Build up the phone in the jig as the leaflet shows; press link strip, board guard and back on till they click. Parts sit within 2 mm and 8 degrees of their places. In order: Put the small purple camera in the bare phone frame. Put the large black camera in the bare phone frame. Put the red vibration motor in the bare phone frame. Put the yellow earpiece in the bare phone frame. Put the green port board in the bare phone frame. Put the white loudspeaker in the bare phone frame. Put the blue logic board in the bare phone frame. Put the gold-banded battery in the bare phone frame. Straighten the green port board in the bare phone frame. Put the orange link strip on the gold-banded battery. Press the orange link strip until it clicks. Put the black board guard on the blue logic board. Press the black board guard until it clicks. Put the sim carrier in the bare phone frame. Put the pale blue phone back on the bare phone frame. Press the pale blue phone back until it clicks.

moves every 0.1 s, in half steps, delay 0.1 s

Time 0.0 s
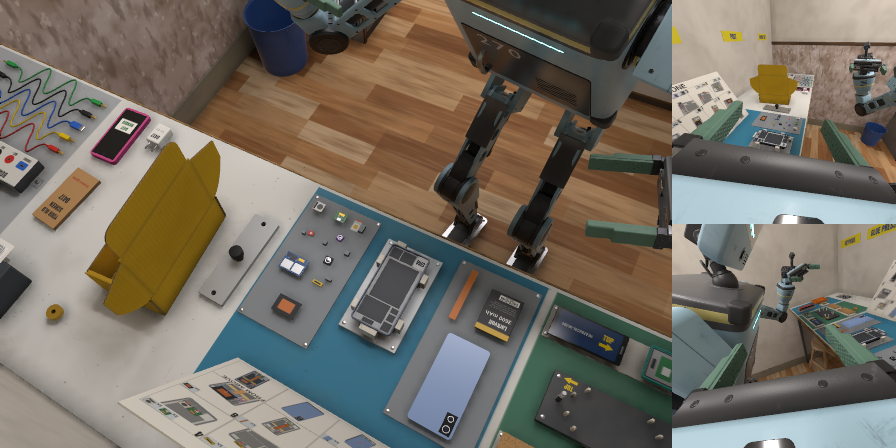C560 R497673461575507434434503425110e473742517 L565665349404511525527523593110e646728354

hold
B500497506
B501490520
B503482537
B504477547
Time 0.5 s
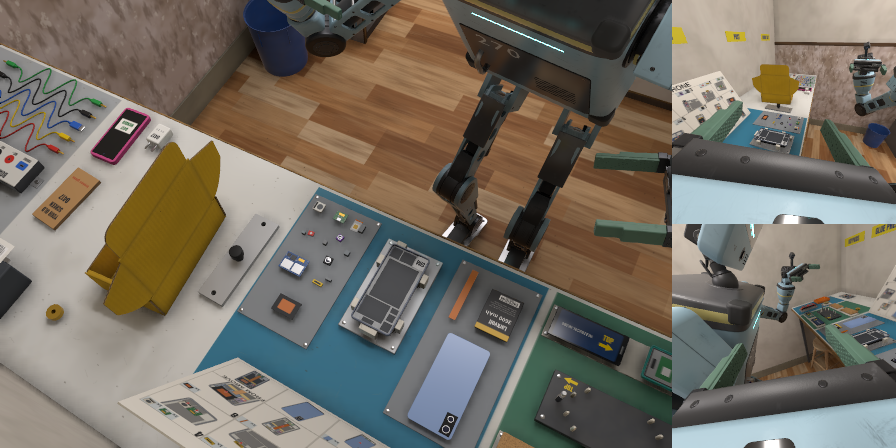C560 R496673459577507437437503423110e470742515 L568665349403511521523523595110e647728356

B504477547
B503482537
B501491519
hold
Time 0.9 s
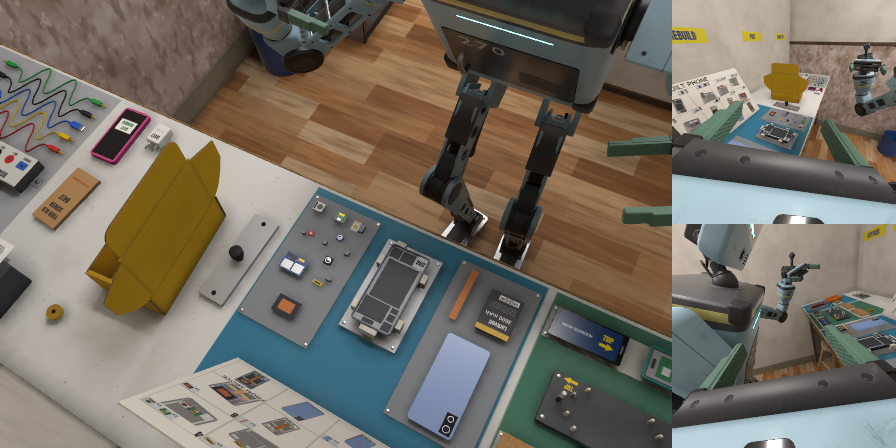C560 R489673453585507447447503415110e457742504 L574665353401511509511523597110e654728370

hold
hold
hold
hold
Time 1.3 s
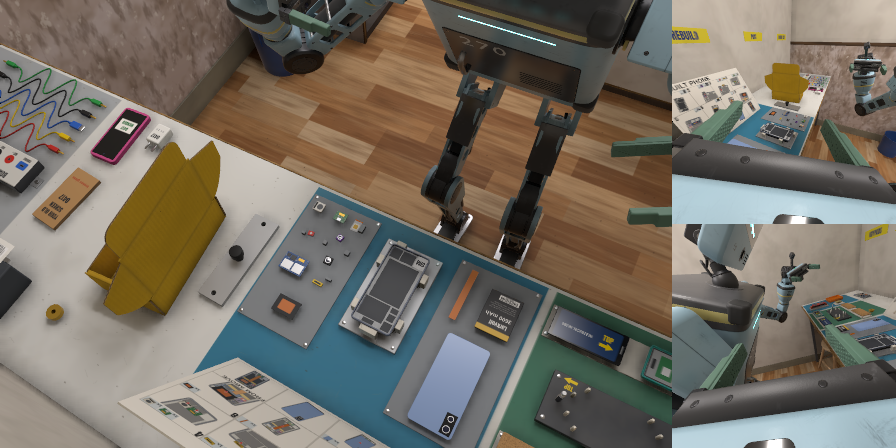C560 R490673452585507447447503415110e457742503 L575665352401511509511523597110e654728371

hold
hold
R505500480507500499500 L481506502505500494500
R510502458516500499500 L458514505510500487500
R516504437524500500500 L437522508516498479500
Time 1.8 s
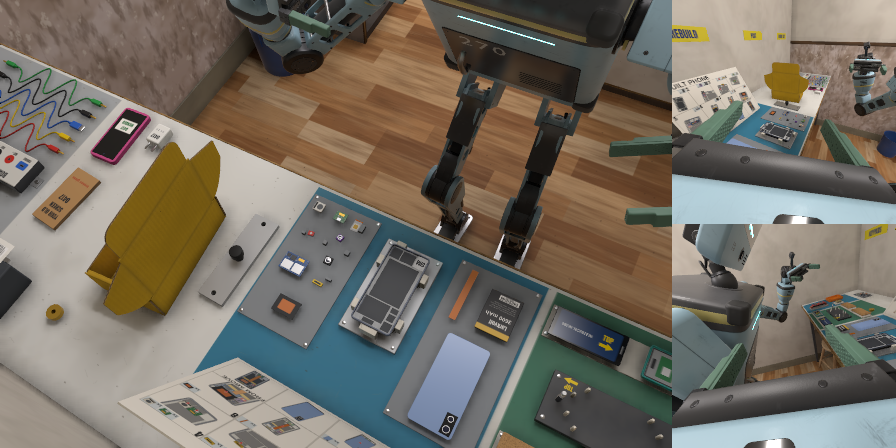C560 R490673451585508448447505415110e456741503 L573665353401513509512521597110e654727370

R522508422532502502500 L424530512521496474500
R531514413538506504500 L418542515521492468500e473460463
R535520408539510507500 L416552516521486463500e458460461
R536528407539514511500e451426453 L419564514520480461500e451464462
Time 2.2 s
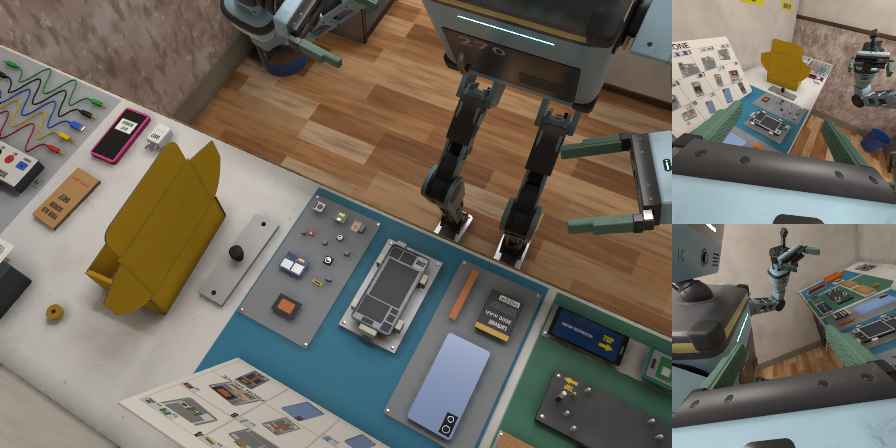C560 R495675435584521450446523419110e445730501 L557672355405530510511504599110e651719363

R536536407540518514500e459430435 L425576510518474460500e446472469
R534544408539524516500e472440428 L440586501517466459500e447482476
R527554411537530519500e486450421 L458592492511460461500
R517564415533534524500 L476594480507454466500
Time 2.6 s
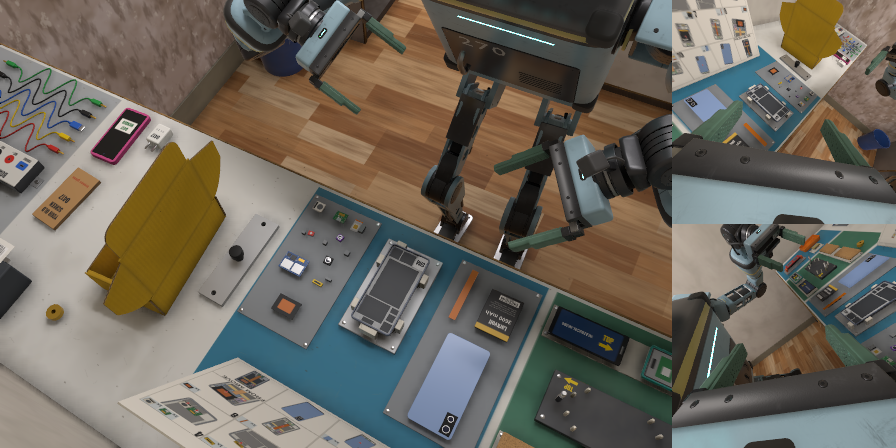C560 R503683415574544450434539436110e437715488 L541688357418557499491489599110e640713356

R504572420530540527500 L494592469503450470500
R487576428525544527500 L514590456500448476500
R470576436520546529500 L530584450498450481500
R451576444514548531500 L539570449496454485500
